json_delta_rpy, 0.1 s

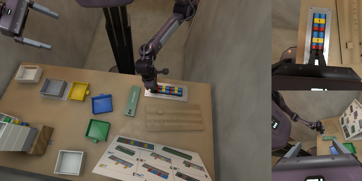R 298 -174 449, 1 81 -59, 97 -14 -19, 110. L 344 208 44, 7 33 -94, 98 -20 0, 9. Base. Camera 692 113 806, -40 -3 -92, 4 100 -5

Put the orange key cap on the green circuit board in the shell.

{"right": {"position": {"x": 0.3, "y": 0.2, "z": -0.1}}, "left": {"grip": 0.06}}
